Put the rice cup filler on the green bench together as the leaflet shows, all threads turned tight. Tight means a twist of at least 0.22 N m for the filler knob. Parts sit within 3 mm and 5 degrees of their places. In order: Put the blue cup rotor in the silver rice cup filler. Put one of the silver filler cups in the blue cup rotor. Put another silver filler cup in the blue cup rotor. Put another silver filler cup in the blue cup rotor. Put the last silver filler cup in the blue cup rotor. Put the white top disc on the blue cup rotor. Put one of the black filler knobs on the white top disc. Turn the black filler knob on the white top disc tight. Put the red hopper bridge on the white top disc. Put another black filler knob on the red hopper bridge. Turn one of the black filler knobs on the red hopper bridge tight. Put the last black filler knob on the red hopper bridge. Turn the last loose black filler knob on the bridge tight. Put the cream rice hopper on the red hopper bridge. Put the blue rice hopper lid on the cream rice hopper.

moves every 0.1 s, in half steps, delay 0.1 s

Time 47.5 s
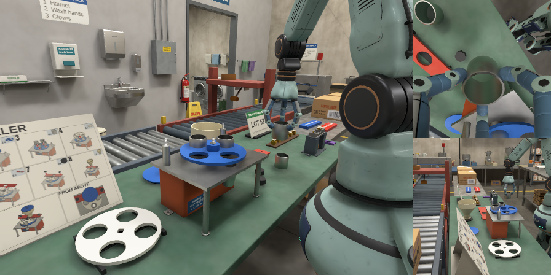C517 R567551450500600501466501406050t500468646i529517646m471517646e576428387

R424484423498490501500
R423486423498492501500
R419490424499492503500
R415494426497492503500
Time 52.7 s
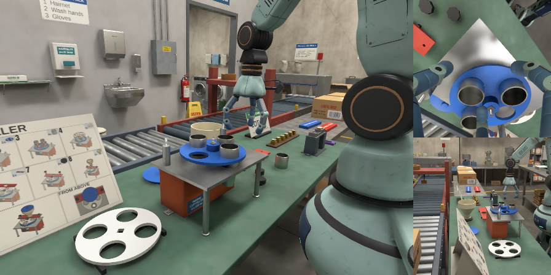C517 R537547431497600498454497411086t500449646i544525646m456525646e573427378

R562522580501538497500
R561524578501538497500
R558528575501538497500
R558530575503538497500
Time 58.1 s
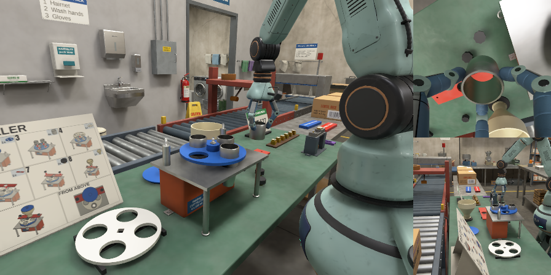C517 R549552456500600501401500512050t500467646i529517646m472516646e570432396

R430446433498504501500
R428448432498504501500
R428450432498504501500
R426454433499504503500
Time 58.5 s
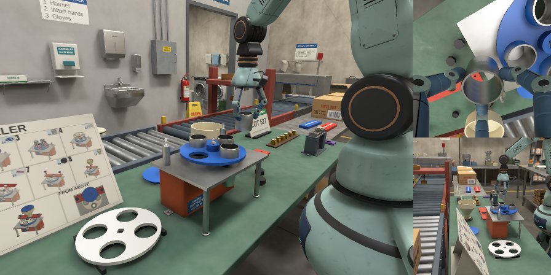C517 R533540441501600501401501515050t500467646i529517646m472516646e571428382

R425460431499504503500
R423466429
R422478428498504501500
R422492428
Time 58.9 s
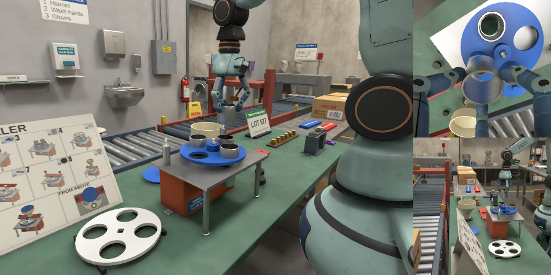C517 R517532426500600501401500517050t500467646i529517646m472516646e572426375

R423516431498502501500
R432544439499504503500
R449562456
R470568474
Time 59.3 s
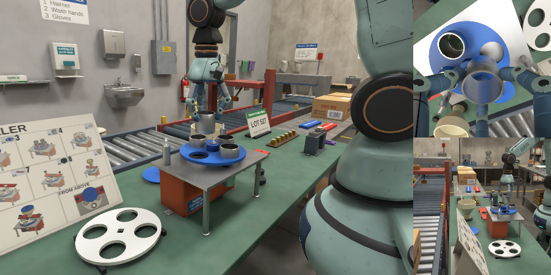C517 R502538413500600501402500520050t500467646i529517646m472516646e567428376

R485558488498502501500
R494542496
R497524499i487490495
R500508500
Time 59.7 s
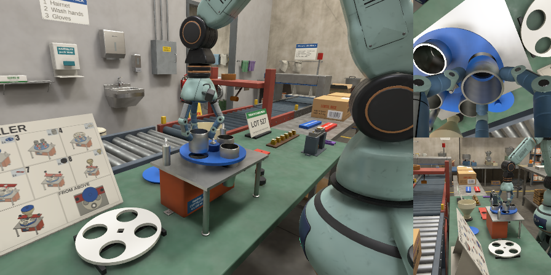C517 R499549410501600500402500521050t500467646i529517646m472516646e558430379

hold
hold
hold
R500504500
R500508500
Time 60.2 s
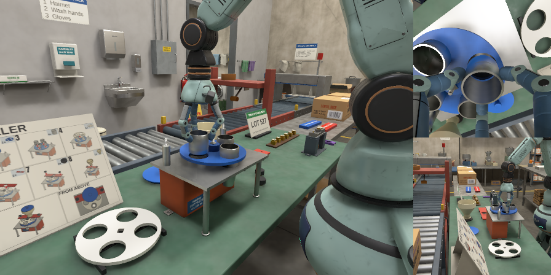C517 R499549410500600500402500521050t500467646i529517646m472516646e558431379

R501510502
R501510502
R500510500
R500510500
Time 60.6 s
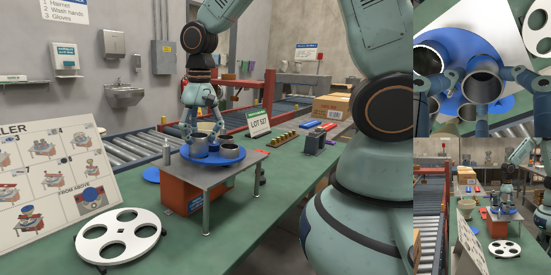C517 R499552410500600500402500521050t500467646i529517646m472516646e557431380

R500512500
R500512500
R500510500
R500510500
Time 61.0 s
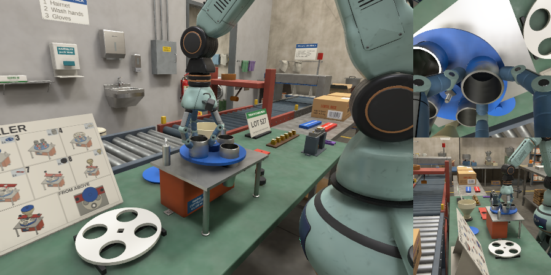C517 R499554410500600500402500521050t500467646i529517646m472516646e555432381

R500512500
R500512500
R500510500
R500510500
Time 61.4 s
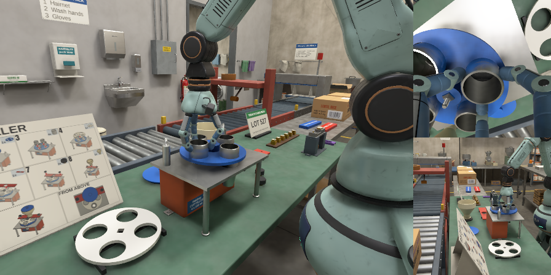C517 R499557410500600500402500521050t500467646i529517646m472516646e554433381

R500510500
R500510500
R500510500
Ri486492495m511492496
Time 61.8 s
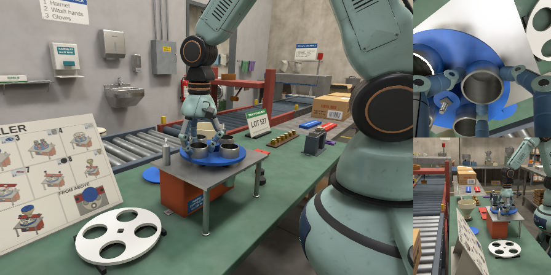C517 R499559410500600500402500521050t500467646i529517646m472516646e552433382

hold
hold
Rt500506498i493495498m506496498
R500500500t500501500i499499500m501500500
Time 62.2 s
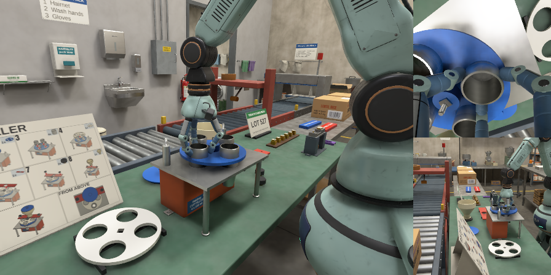C517 R499559410500600500402500521051t500467646i529517646m471516646e552434382

Rt500498500i502501500m499501500
Rt500496500i504502500m497502500
Rt500491500i508504500m492505500
R500498500m492505500
R502488499i504502500
R499472498m498502500
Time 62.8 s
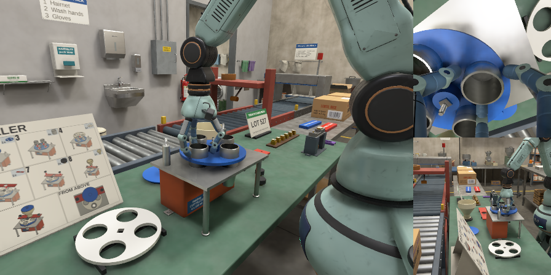C517 R499559410500600500402500521066t500459646i536521646m465520646e552433382

R492452490500502500500
R484438478500506500500
R467446452500510500500
R448468429500514500500
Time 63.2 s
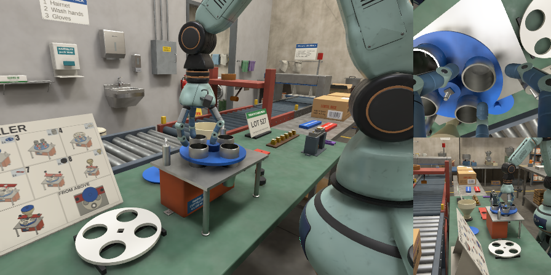C517 R497550408500600500403500523070t500457646i537521646m463522646e557431379

R437492416500516500500
R436512414498518501500
R440530417498520501500
R441544423498520501500
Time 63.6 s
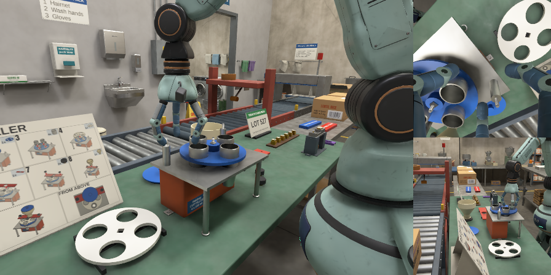C517 R485547392500600501406500534070t500457646i537521646m463522646e553432374

R445558428499520503500
R449570433499520503500
R457582443499520503500
R464590451499520503500
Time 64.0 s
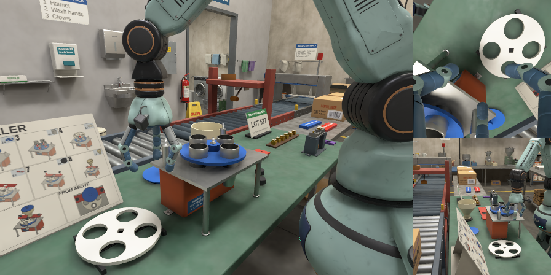C517 R473558376500600501412500548070t500457646i537521646m463522646e539439371

R472596461498520501500
R477598470498518501500
R485588482499514503500
R492576490501510502500
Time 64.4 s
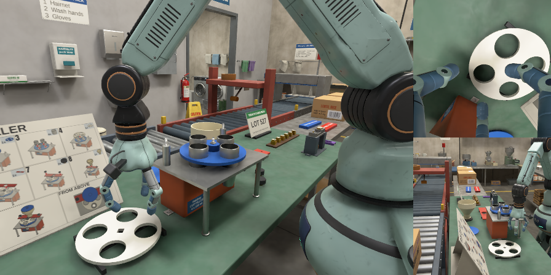C517 R467578367501600500420501560070t500457646i537521646m463522646e523450367

R497554497501506502500
R499536498499504503500
R500518500
hold
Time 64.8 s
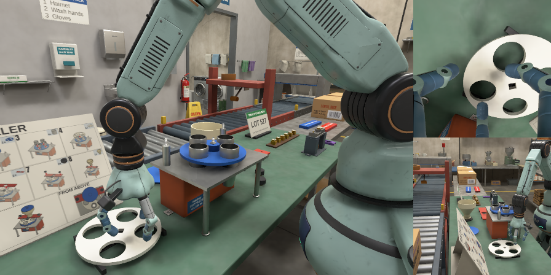C517 R465590366500600500424500565070t500457646i537521646m463522646e517457367

hold
hold
R500508500500502500500t500505500i496498500m504497500
R501520502
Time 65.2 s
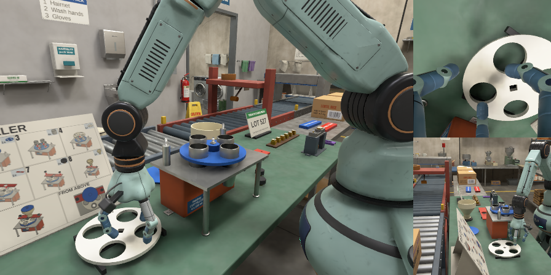C517 R465591366500600500424500565070t500457646i537521646m463522646e516458367

R501530502500504500500t500505500
R501536502t500505500i496498500m504498500
R500538500t500505500i496498500m504498500
R500534500t500505500i496498500m504498500
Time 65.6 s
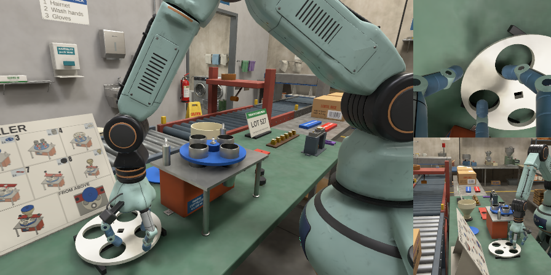C517 R466598366500600500425500567058t500464647i532519646m468519646e513461367

R500526500t500505500i496498500m504498500
R500518500t500505500i496498500m504498500
R500510500t500499500i496498500m504498500
Rt500498500i496498500m499500500
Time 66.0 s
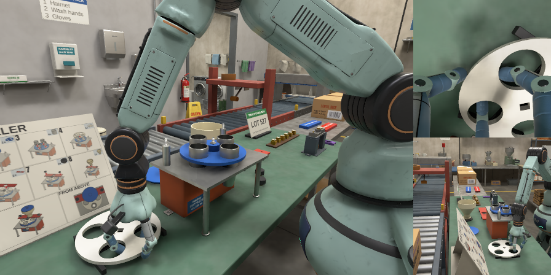C517 R466603366500600500425500567049t500469647i528517646m472517646e510466367

Rt500504499i497498499m503497499
Rt500513497i488493496m512492496
Rt500520493i480488491m521488491
Rt500520492i478487489m523486489
R500498500
